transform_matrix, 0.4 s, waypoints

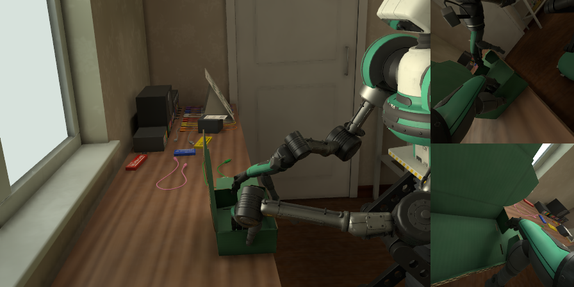R 478 -86 830, 11 -6 -99, 84 -53 13, 96, tips 15 -25 116, 22 117 117, 3 119 118, -12 120 114, -28 115 94. L 513 120 805, 15 -20 -97, 15 97 -18, 12, tips 16 -53 123, 20 -83 125, 4 -79 123, -12 -79 121, -27 -82 110. Base. Camera 572 1081 1371, 1 -96 -30, -100 0 -5
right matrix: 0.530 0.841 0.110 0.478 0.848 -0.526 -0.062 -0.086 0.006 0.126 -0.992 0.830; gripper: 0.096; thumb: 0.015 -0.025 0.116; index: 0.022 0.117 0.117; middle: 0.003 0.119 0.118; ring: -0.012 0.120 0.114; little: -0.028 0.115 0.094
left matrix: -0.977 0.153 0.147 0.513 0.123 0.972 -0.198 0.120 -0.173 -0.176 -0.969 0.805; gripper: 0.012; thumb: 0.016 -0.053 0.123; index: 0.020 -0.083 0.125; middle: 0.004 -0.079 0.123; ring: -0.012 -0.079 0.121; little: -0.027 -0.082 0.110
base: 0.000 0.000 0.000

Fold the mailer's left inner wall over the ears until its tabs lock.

right matrix: 0.523 0.844 0.114 0.485 0.852 -0.520 -0.059 -0.090 0.010 0.128 -0.992 0.814; thumb: 0.016 -0.024 0.116; index: 0.019 0.121 0.115; middle: 0.006 0.117 0.118; little: -0.029 0.116 0.093
left matrix: -0.977 0.156 0.145 0.512 0.127 0.974 -0.189 0.120 -0.170 -0.166 -0.971 0.802; gripper: 0.001; thumb: 0.016 -0.082 0.105; index: 0.022 -0.067 0.124; middle: 0.005 -0.069 0.122; ring: -0.012 -0.081 0.121
